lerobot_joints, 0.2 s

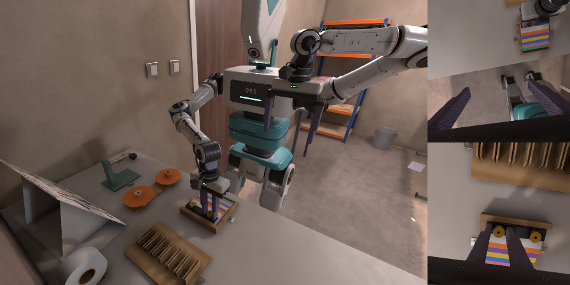R joints 76 -2 -87 63 76 -87 -118, 498 48 57, 0 0 -100, 4 -100 0, 32. L joints -22 130 56 123 134 -89 60, 304 216 349, 0 0 -100, 0 -100 0, 128. Torso joints 384. Base. Camera 904 367 623, -71 -52 -47, -59 80 0
{"right_j1.pos": 76.2, "right_j2.pos": -1.5, "right_j3.pos": -86.5, "right_j4.pos": 62.9, "right_j5.pos": 75.9, "right_j6.pos": -87.3, "right_j7.pos": -117.9, "right_grip.pos": 25, "left_j1.pos": -22.3, "left_j2.pos": 129.9, "left_j3.pos": 55.6, "left_j4.pos": 123.4, "left_j5.pos": 134.4, "left_j6.pos": -89.0, "left_j7.pos": 59.9, "left_grip.pos": 100, "t1.pos": 383.6, "forward.pos": 0.0, "left.pos": 0.0, "turn_left.pos": 0.0}

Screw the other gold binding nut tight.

{"right_j1.pos": 77.9, "right_j2.pos": -1.4, "right_j3.pos": -89.1, "right_j4.pos": 63.1, "right_j5.pos": 78.4, "right_j6.pos": -85.8, "right_j7.pos": -142.3, "right_grip.pos": 25, "left_j1.pos": -22.2, "left_j2.pos": 129.9, "left_j3.pos": 55.7, "left_j4.pos": 123.2, "left_j5.pos": 134.5, "left_j6.pos": -89.2, "left_j7.pos": 59.8, "left_grip.pos": 100, "t1.pos": 382.3, "forward.pos": -0.2, "left.pos": 0.0, "turn_left.pos": 0.0}
